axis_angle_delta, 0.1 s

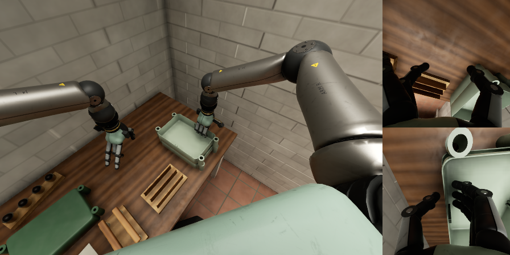R 573 -230 105, 1 0 -100, -59 81 0, 24, tips 0 -22 145, 23 20 146, 0 20 146, -23 20 146. L 547 165 163, 1 0 -100, 83 -55 1, 78, tips 0 53 145, 23 -103 129, 0 -43 147, -23 -102 129. Base. Camera 129 -21 753, 59 -17 -79, -28 -96 0

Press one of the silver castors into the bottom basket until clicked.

right position: -0.1 0.0 3.2; rotation: 0.64 0.70 -0.32 0.1; gripper: 3.0; thumb: 0.0 -0.3 0.0; index: 0.0 0.3 0.0; middle: 0.0 0.3 0.0; ring: 0.0 0.3 0.0
left position: -0.5 5.0 -0.9; rotation: 0.00 0.01 1.00 5.3; gripper: 6.3; thumb: 0.0 -0.8 0.0; index: 0.0 0.0 0.0; middle: 0.0 0.7 0.0; ring: 0.0 0.0 0.0
base: 0.0 0.0 0.0
